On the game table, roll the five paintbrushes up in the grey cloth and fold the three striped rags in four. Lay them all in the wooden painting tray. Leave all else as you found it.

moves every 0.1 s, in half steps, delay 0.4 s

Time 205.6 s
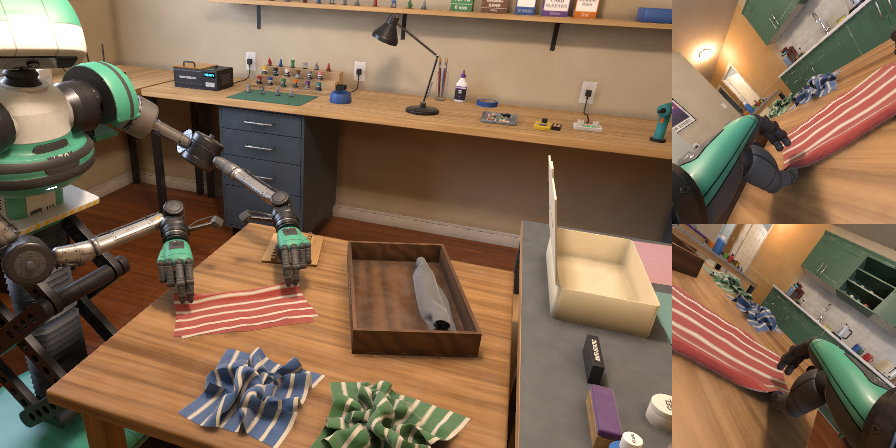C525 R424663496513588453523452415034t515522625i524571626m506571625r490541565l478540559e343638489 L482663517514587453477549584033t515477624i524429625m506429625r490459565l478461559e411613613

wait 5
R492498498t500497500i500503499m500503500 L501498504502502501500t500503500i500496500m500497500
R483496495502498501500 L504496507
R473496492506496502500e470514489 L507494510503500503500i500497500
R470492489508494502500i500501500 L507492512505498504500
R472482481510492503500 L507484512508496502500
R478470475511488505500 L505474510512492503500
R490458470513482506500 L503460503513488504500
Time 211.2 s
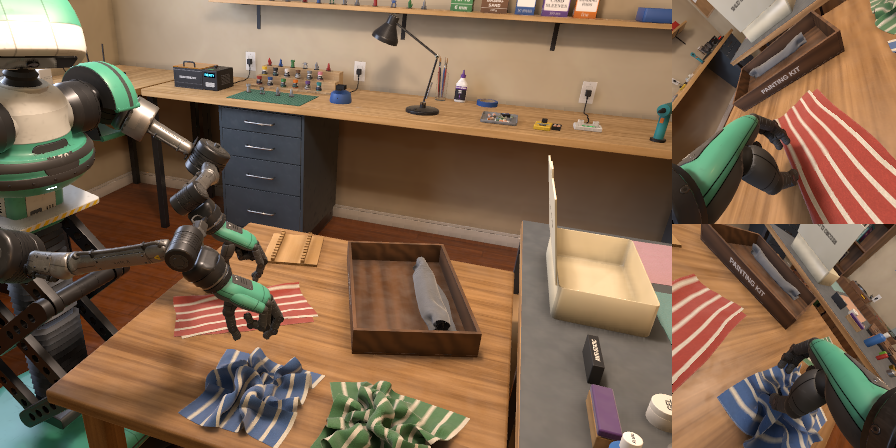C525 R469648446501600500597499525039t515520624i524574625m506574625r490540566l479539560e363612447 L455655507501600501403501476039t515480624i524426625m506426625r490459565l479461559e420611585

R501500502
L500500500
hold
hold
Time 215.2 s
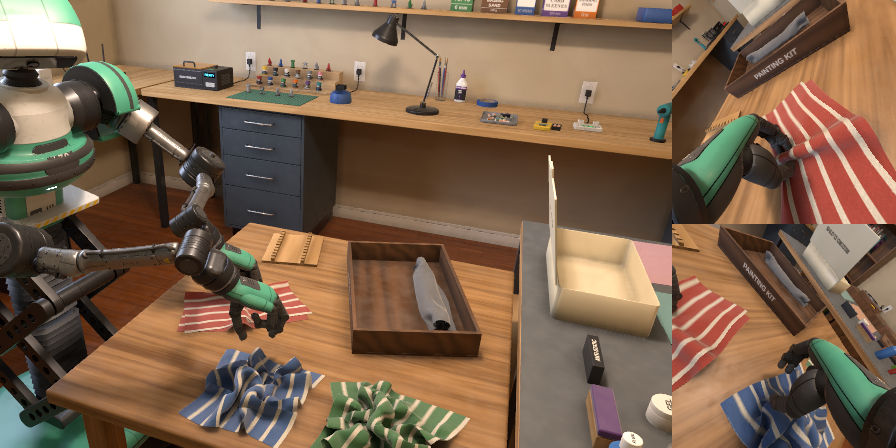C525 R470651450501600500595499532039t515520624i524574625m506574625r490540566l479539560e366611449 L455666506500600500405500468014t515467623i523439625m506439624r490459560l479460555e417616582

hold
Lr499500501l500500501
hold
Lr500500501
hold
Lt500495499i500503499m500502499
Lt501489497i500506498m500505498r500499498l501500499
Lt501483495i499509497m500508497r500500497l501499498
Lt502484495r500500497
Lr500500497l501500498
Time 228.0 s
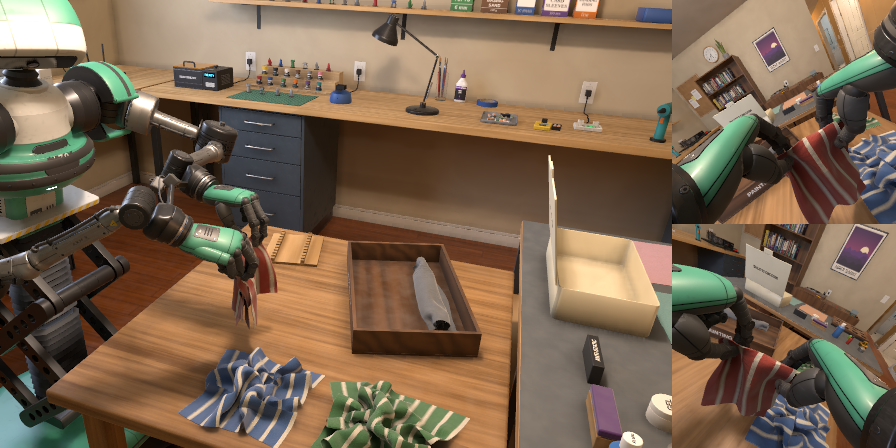C525 R462622455526593527597476490001t516541623i523557625m507557624r490543556l478542551e350619439 L466617478543585471416550521001t516460623i523444625m507444624r490457556l478459551e427597583

R501500502
hold
hold
hold
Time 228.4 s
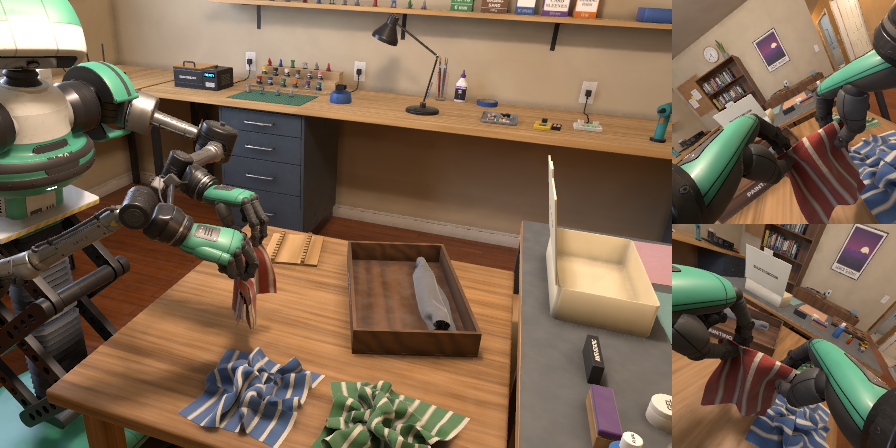C525 R462622455526593527597476490001t516541623i523557625m507557624r490543556l478542551e350619439 L466617478543585471416550521001t516460623i523444625m507444624r490457556l478459551e427597583

hold
hold
hold
hold
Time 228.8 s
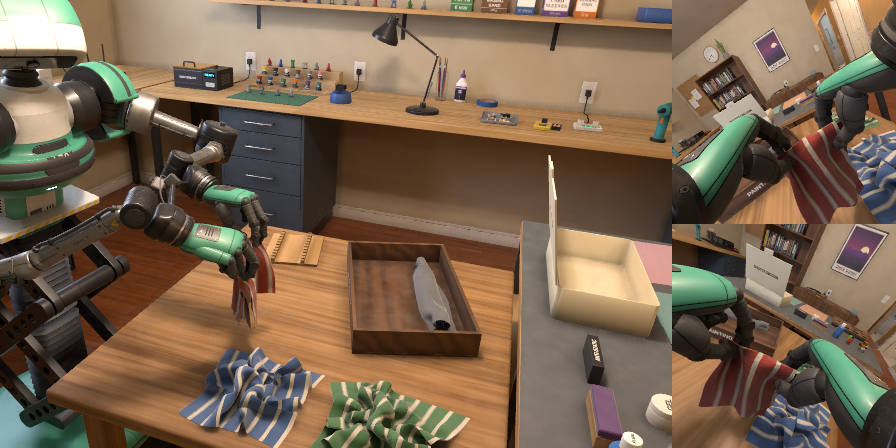C525 R462622456526593527597476490001t516541623i523557625m507557624r490543556l478542551e350619440 L466617478543585471416550521001t516460623i523444625m507444624r490457556l478459551e427597583

R488498505495502503500 L488500505502496499500e503494497
R476500512490506507500 L474500511506494495500e502494494
R464500517486508511500 L463500514508492494500
R459500519484508512500 L458502517508490494500
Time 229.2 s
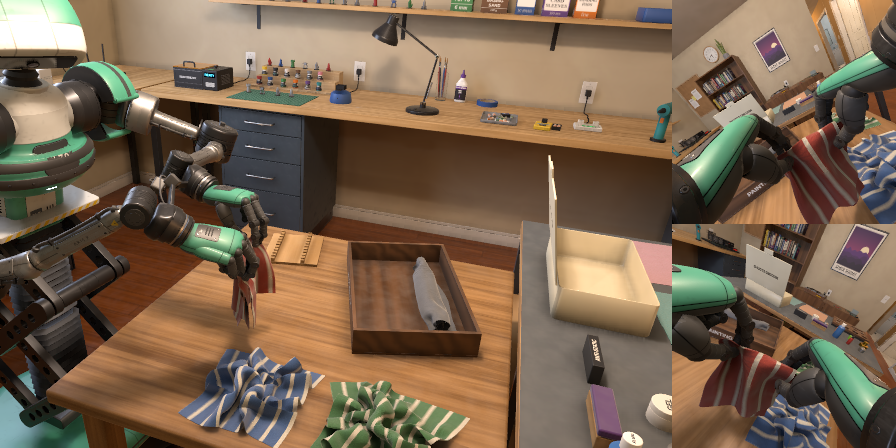C525 R462622456526593527597476490001t516541623i523557625m507557624r490543556l478542551e350619440 L466617478543585471416550521001t516460623i523444625m507444624r490457556l478459551e427597583

R458502521484508512500 L457502519509488492500
R461500520484508512500 L459502519510488493500
R463500518484506512500 L462504516510490495500
R468500516486506511500 L465502513508492494500
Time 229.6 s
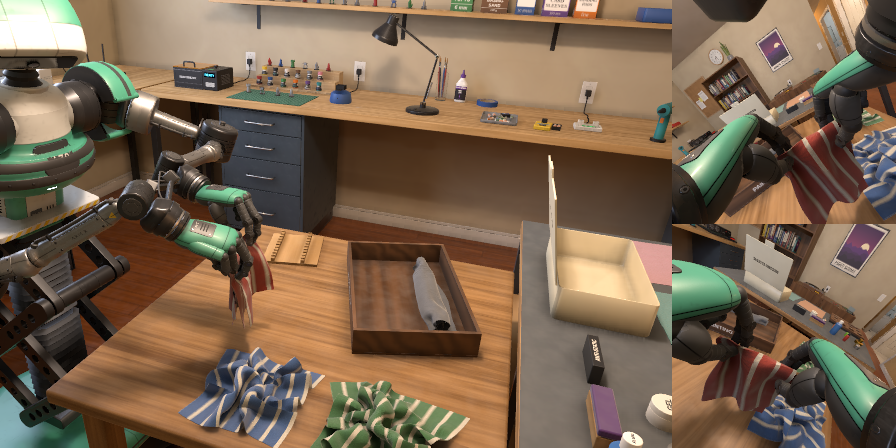C525 R458622457523595520597480488001t516541623i523557625m507557624r490543556l478542551e349620439 L462617480546585476416551520001t516460623i523444625m507444624r490457556l478459551e427596582

R473500513489506509500 L472502511506494495500e500498487
R481500509492504506500 L479500508505496497500
R490500505 L490500505502496499500
R498500501499500502500
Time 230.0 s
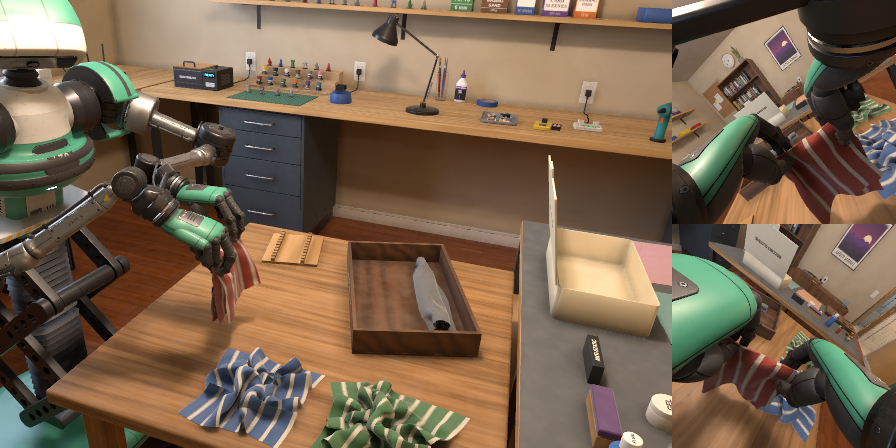C525 R449623461515598508598486484001t516541623i523557625m507557624r490543556l478542551e347620438 L453618484552584485418554517001t516460623i523444625m507444624r490457556l478459551e427598579

hold
hold
hold
B501502501
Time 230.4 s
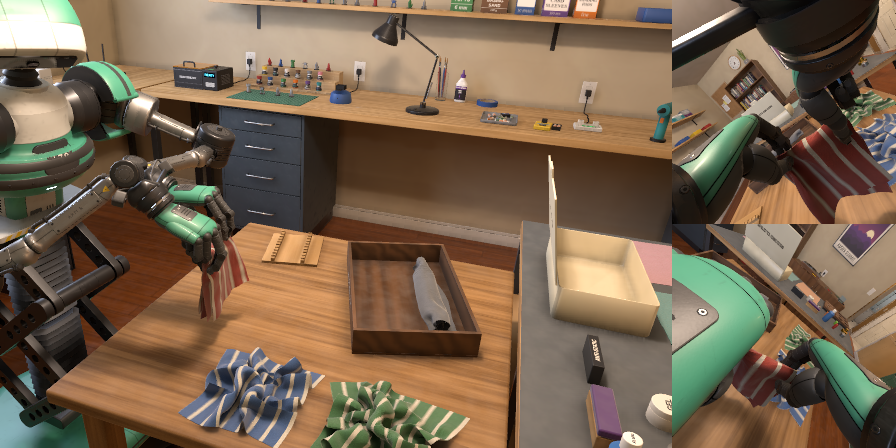C525 R445623463512599502598489482001t516541623i523557625m507557624r490543556l478542551e347620438 L449618486555583489418556515001t516460623i523444625m507444624r490457556l478459551e426598577

B505509505
R499500502 B511520510
B518532516
B524542521
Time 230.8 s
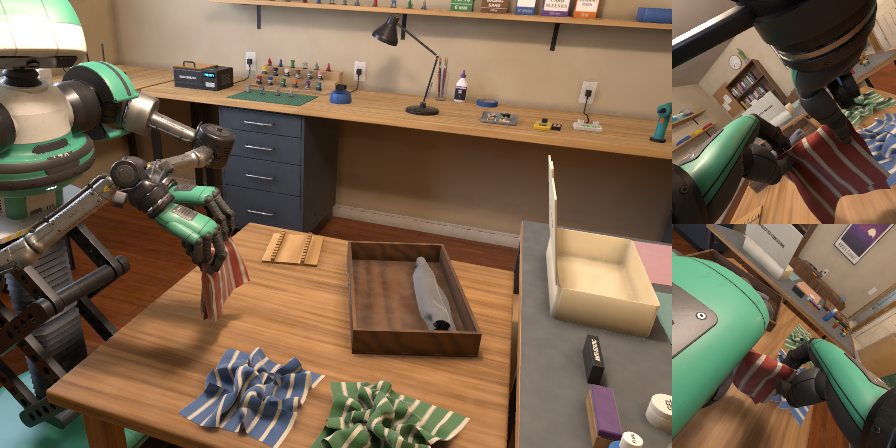C525 R445623462511599502598490482001t516541623i523557625m507557624r490543556l478542551e347619438 L449618486555583490418556515001t516460623i523444625m507444624r490457556l478459551e426598577

B528550525
B530555528
B530556529
B530554528
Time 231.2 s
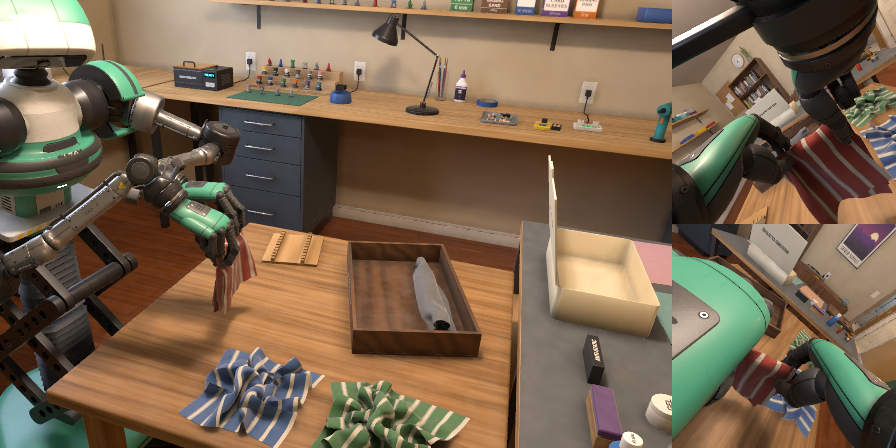C525 R453623470511599503598489485001t516541623i523557625m507557624r490543556l478542551e356620444 L456618494555583491418556513001t516460623i523444625m507444624r490457556l478459551e432598585

B528550525
B524544522
B518534518
B513523512
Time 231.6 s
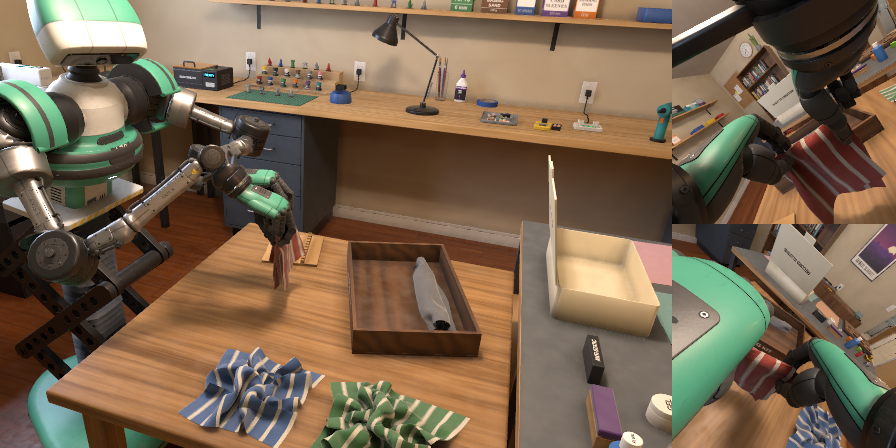C525 R479623497511599503599490493001t516541623i523557625m507557624r490543556l478542551e384620462 L480618521555583495417556506001t516460623i523444625m507444624r490457556l478459551e448598609

B506511506
hold
hold
hold
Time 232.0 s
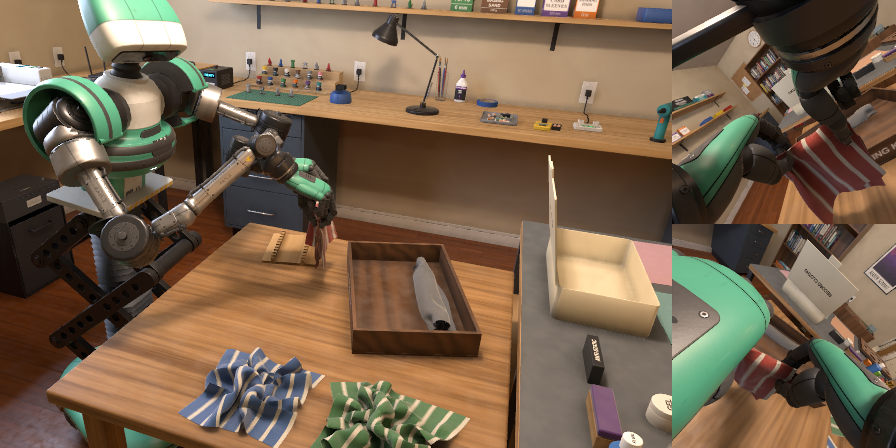C525 R499624521510599503600490499001t516541623i523557625m507557624r490543556l478542551e406620479 L499619545555583499417555501001t516460623i523444625m507444624r490457556l478459551e460598630

hold
hold
hold
hold
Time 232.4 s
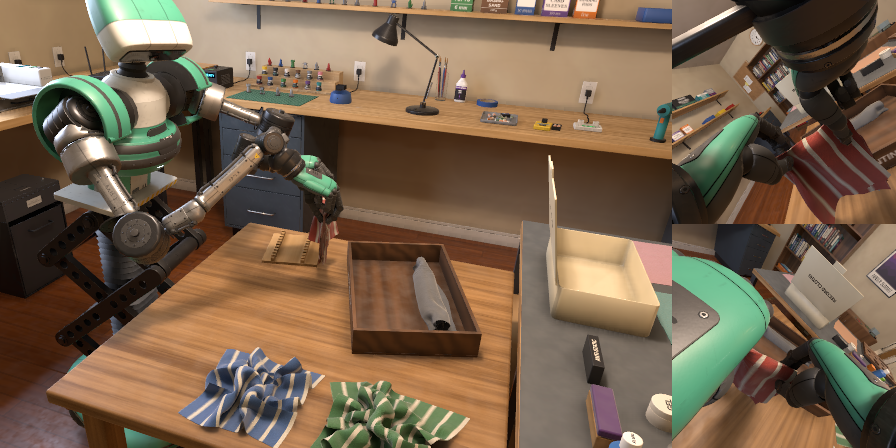C525 R501623524510599504599490500001t516541623i523557625m507557624r490543556l478542551e409620482 L500618548556583499417556500001t516460623i523444625m507444624r490457556l478459551e462598633

hold
hold
hold
hold
